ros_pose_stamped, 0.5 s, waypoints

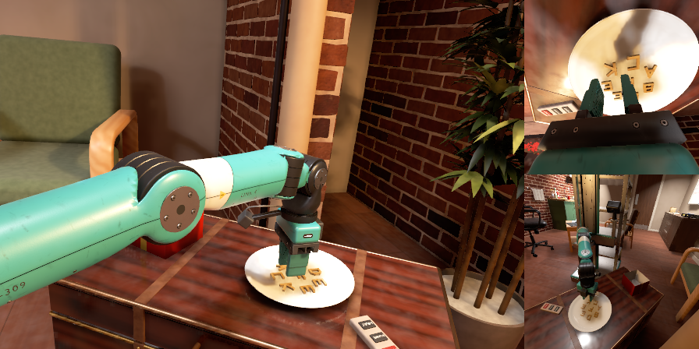R 796 235 530, 0 0 -100, 0 100 0, 30. Camera 503 -353 925, 32 89 -32, 95 -31 9
pose: {position: {x: 0.7961, y: 0.2354, z: 0.5297}, orientation: {x: 0.000, y: -1.000, z: 0.002, w: 0.001}}
gripper: {position: 0.0300}

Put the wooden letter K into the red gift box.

pose: {position: {x: 0.7953, y: 0.2341, z: 0.4880}, orientation: {x: -0.001, y: -1.000, z: -0.001, w: -0.003}}
